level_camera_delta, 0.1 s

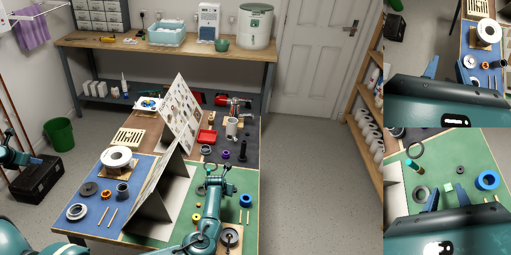R 123 897 802, 20 79 58, 95 0 -33, 40. L -622 749 821, 19 75 63, 96 0 -29, 41. Base. Camera 957, 0 58 81, 100 0 0

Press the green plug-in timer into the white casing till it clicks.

R502506504500495501500
